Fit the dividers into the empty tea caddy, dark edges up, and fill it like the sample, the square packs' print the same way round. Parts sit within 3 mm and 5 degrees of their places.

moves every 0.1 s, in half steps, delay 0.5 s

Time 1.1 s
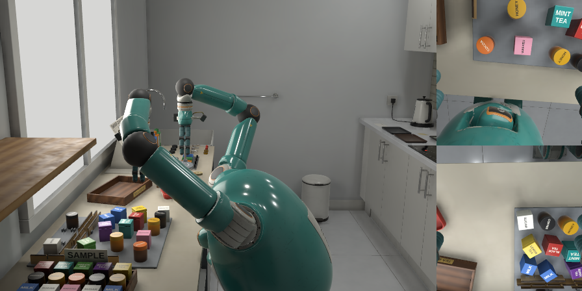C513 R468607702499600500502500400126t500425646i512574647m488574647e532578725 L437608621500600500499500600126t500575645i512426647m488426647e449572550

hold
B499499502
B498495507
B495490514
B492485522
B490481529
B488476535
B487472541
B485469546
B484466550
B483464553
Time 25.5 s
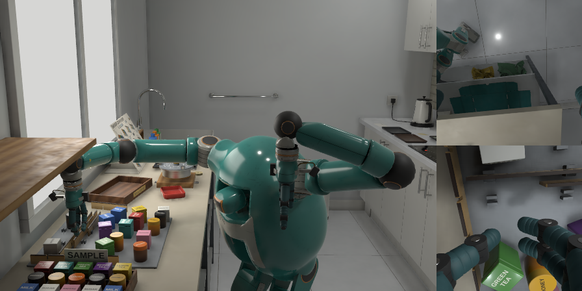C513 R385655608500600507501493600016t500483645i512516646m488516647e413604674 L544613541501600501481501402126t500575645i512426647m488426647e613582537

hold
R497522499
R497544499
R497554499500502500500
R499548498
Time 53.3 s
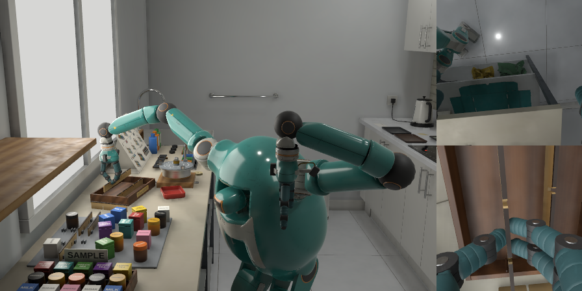C513 R380662764507600502597494476000t500491644i512506646m488506646e446580750 L544613541500600501481501402126t500575645i512426647m488426647e613583537

R500506504
R500508500501502497500
R500510500
R499508498502500499500
R498506497
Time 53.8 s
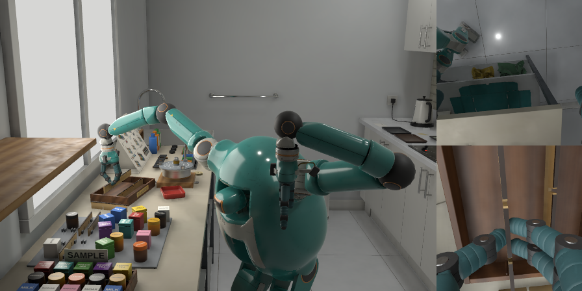C513 R381663764508600501596493475000t500491644i512506646m488506646e446581750 L544613541501600501481501402126t500575645i512426647m488426647e613583537

R500504496
R499504498498500501500
R501504502497500502500
R501506502497500502500
R501508502497500502500
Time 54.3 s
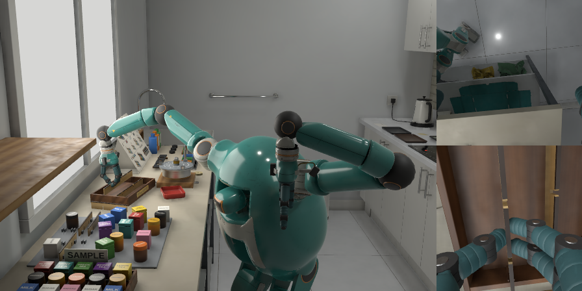C513 R380665764509600503596492473000t500491644i512506646m488506646e444582749 L544613541501600501481501402126t500575645i512426647m488426647e613583537

R501512502
R500518500
R498522501
R500522500
R501516502
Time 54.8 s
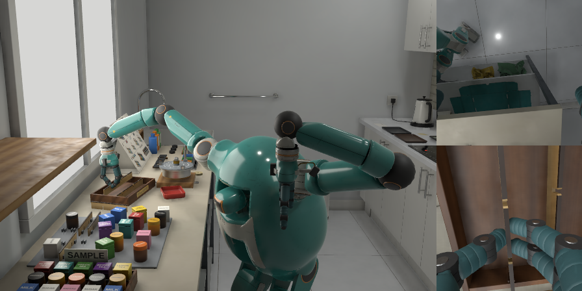C513 R380666764508600500596492473000t500491644i512506646m488506646e444582749 L544613541501600501481501402126t500575645i512426647m488426647e613583537

R500512500
hold
hold
hold
Rt500511495i500491496m500492497
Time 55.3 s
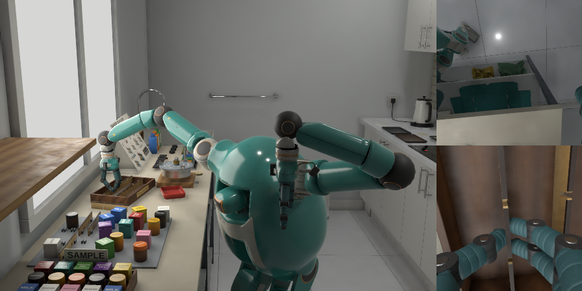C513 R381671764508600500596492473000t500491644i512506646m488506646e443583749 L544613541501600501481501402126t500575645i512426647m488426647e613583537

Rt500499500i500499500m500499500
Rt500498500i500501500m500501500
Rt500498500i500503500m500503500
Rt500497500i500504500m500504500
Rt500497500i500504500m500504500
Ri500505500m500504500
Ri500504500m500503500
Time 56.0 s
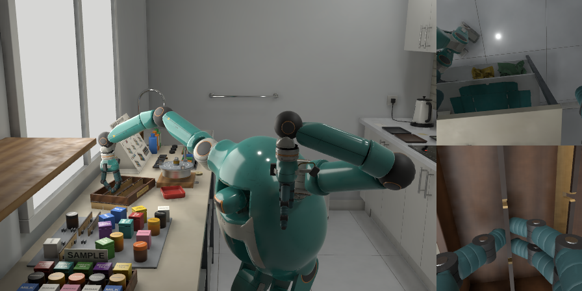C513 R381672764508600500596492473000t500489645i512506646m488507646e443584749 L544613541501600501481501402126t500575645i512426647m488426647e613583537

Ri500503500m500503500
Rt500499500i500502500
hold
hold
hold
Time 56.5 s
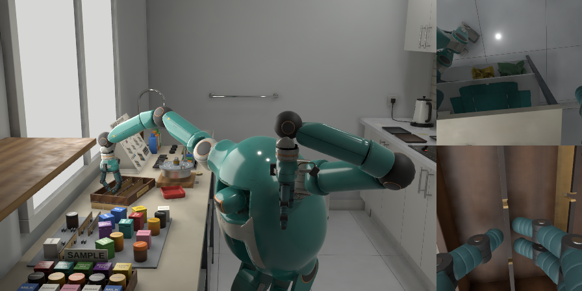C513 R380672764508600500596492473008t500486645i512511646m488511646e443584749 L544613541501600501481501402126t500575645i512426647m488426647e613583537

R500486500t500498500i500502500m500502500
R500468500
R500442500
R502424499499498498500
R501426495500492500500
R501446486500482500500
R498472464500456500500
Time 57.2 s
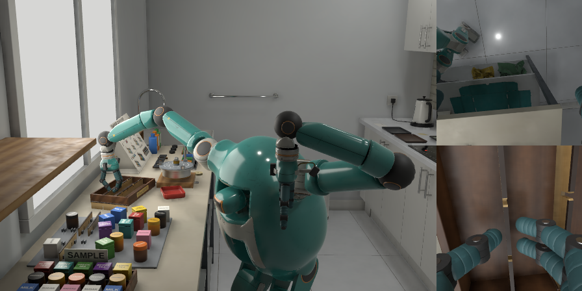C513 R380670764508600500596492473014t500484645i512515646m488515646e443584749 L544613541501600501481501402126t500575645i512426647m488426647e613583537

R494490446500430500500e505500504
R494500430500412500500e503504505
R494500422500404500500
R495500420500400500500
R493502421498400501500
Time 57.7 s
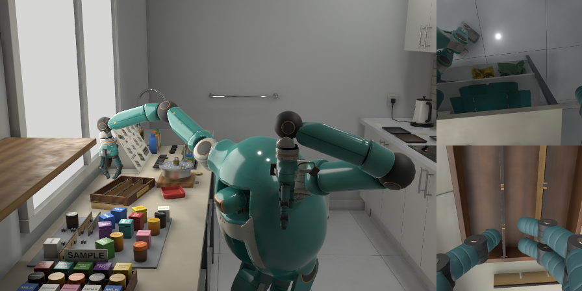C513 R381655763508600500598492479016t500483645i512516646m488516646e447578750 L544613541501600501481501402126t500575645i512426647m488426647e613583537

R493502421497400499500
R493500421499400498500
R494500422499400498500
R494500422497400499500
R494500422497400499500
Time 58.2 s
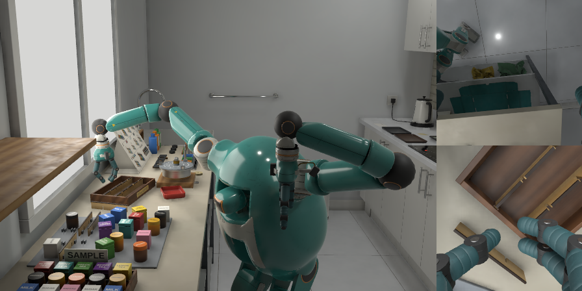C513 R379653742505600507578492562016t500483645i512516646m488516646e448578750 L544613541501600501481501402126t500575645i512426647m488426647e613583537

R492502423498400501500
R492502423500400500500
R493500421499400498500
R493500421499400498500
R492502423499400498500
